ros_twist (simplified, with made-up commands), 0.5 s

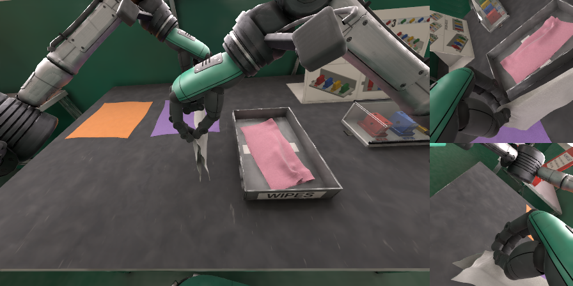R 411 105 161, -4 17 -98, -21 96 18, 0, tips 16 46 121, 23 56 124, 6 54 123, -10 43 56, -22 41 51. L 600 150 159, 0 0 -100, -21 98 0, 0, tips 17 -44 122, 23 -57 124, 6 -55 123, -10 -43 56, -22 -42 51. Base. Head 12 28. Camera 226 19 338, 67 18 -72, 20 -98 -7

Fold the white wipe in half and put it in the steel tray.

right_twist: {linear: {x: 0.014, y: -0.069, z: -0.008}, angular: {x: -0.03, y: -0.01, z: -0.02}}
right_gripper: {position: 0.000}
right_thumb: {thumb_x: 0.000, thumb_y: 0.000, thumb_z: 0.000}
right_index: {index_x: 0.000, index_y: 0.000, index_z: 0.000}
right_middle: {middle_x: 0.000, middle_y: 0.000, middle_z: 0.000}
right_ring: {ring_x: 0.000, ring_y: 0.000, ring_z: 0.000}
right_little: {little_x: 0.000, little_y: 0.000, little_z: 0.000}
left_twist: {linear: {x: 0.014, y: -0.068, z: -0.008}, angular: {x: 0.00, y: 0.00, z: -0.02}}
left_gripper: {position: 0.000}
left_thumb: {thumb_x: 0.000, thumb_y: 0.000, thumb_z: 0.000}
left_index: {index_x: 0.000, index_y: 0.000, index_z: 0.000}
left_middle: {middle_x: 0.000, middle_y: 0.000, middle_z: 0.000}
left_ring: {ring_x: 0.000, ring_y: 0.000, ring_z: 0.000}
left_little: {little_x: 0.000, little_y: 0.000, little_z: 0.000}
cmd_vel: {linear: {x: 0.000, y: 0.000}, angular: {z: 0.000}}
head: {pan: 0.00, tilt: 0.00}
